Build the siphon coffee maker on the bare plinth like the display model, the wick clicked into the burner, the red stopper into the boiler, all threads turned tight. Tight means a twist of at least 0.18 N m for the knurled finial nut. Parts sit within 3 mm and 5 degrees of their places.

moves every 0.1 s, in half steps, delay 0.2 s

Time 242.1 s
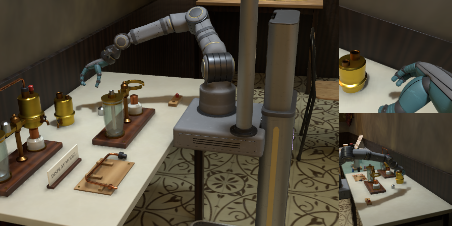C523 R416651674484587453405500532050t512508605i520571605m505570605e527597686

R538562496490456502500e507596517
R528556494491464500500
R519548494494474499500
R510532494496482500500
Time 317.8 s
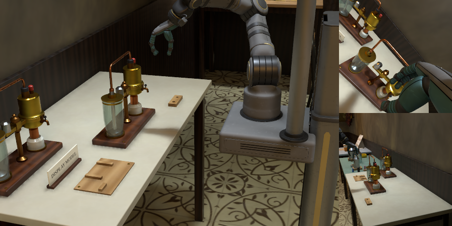C523 R490604622501600504405500530037t512515605i520564606m505564606e573576664

R443574530497482538500
R438580530496478540500
R438582530496478540500
R442578527497480538500e513564533
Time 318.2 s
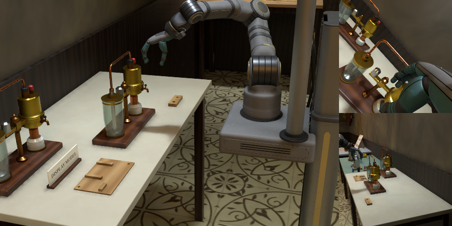C523 R480615626481598501404481521042t512512605i520567606m505567605e578585670

R450570524497482534500
R462556519498486526500
R471540513499490520500
R483524507
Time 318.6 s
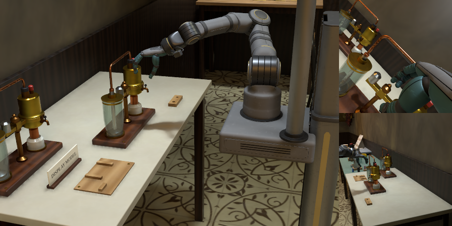C523 R471627630462593496408463511042t512512605i520567606m505567605e579594675

R491512505499496506500
R496504503
hold
hold
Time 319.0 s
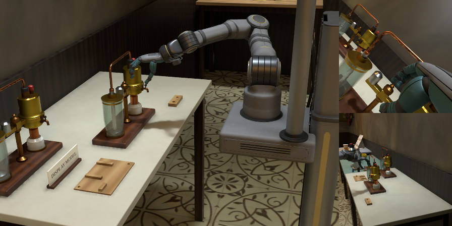C523 R469630631458591495409459509042t512512605i520567606m505567605e579597676

R487500503501500503500
R476502508502502505500
R462504510505502509500
R455506514504500511500
R455506514504500511500
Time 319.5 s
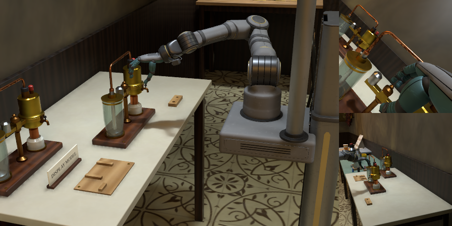C523 R467630632456590495410457509042t512512605i520567606m505567605e577598677

R460506514502500510500
R465508512
R469508509
R474508507500500500500
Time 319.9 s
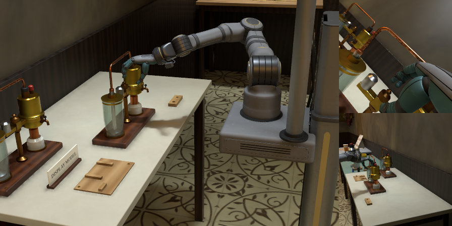C523 R460631634452587497413452508042t512512605i520567606m505567605e572601677

R479508505499500497500
R485508504497500492500
R488508505497500487500
R491508505495500487500
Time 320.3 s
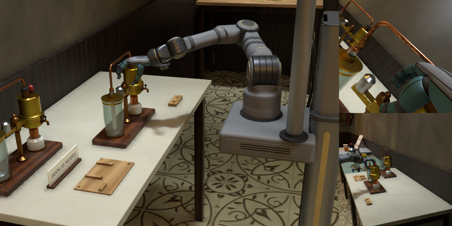C523 R456632635451587497413452508042t512512605i520567606m505567605e569602677

R492506503497500487500
R495506502497500487500
R496506500495500487500
R497506501495500482500
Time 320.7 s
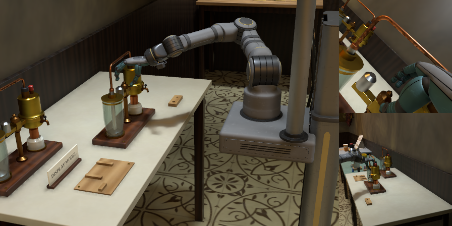C523 R455633635457590495410457509042t512512605i520567606m505567605e568599676

R497506501493500479500
R496506503495500479500
R497506501494500481500
R497506501496500485500
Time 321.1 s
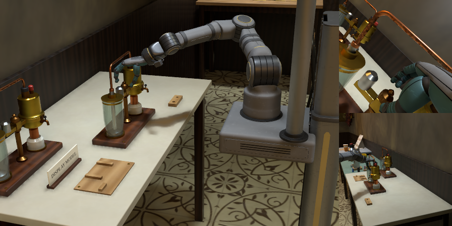C523 R455634635465593493407466510042t512512605i520567606m505567605e566597675

R499504502495500487500
R497504501495500487500
R497504501495500484500
R496506503494500481500
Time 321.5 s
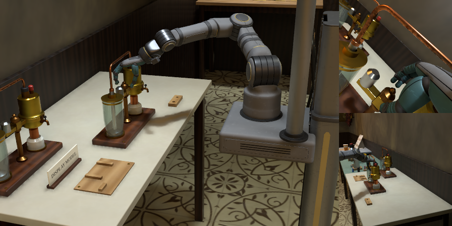C523 R455636635474596490404475511042t512512605i520567606m505567605e563595674

R496506503495500479500
R497504501494500481500
R497504501496500485500
hold
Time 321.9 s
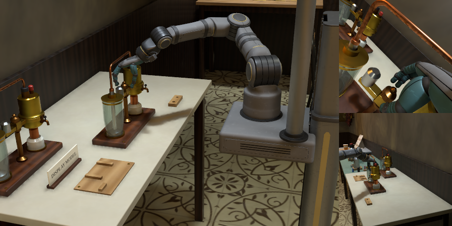C523 R454637636483598487402485511042t512512605i520567606m505567605e560595673

hold
R500500500
hold
hold
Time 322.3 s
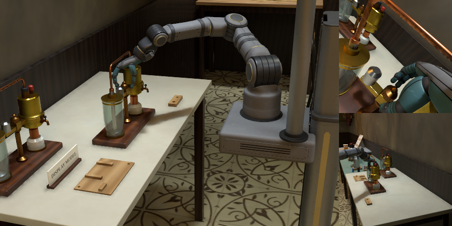C523 R454637635490598486401491511042t512512605i520567606m505567605e558595672

Rt500508500i500494500m500494500
Rt500513500i500488500m500488500
Rt500513500i500487500m500488500
Rt501504499i500497499m500498499
Rt501512497i499494498m500495498
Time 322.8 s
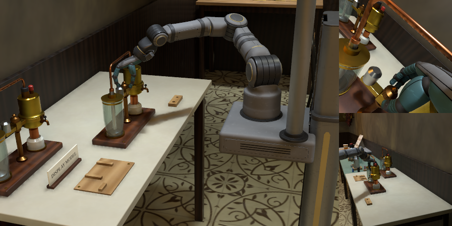C523 R454637635490598486401491511026t512520605i520559606m505559606e558595672

Rt502522492i499489496m500491496
Rt503529488i498485495m500486495
hold
Ri498486495
hold
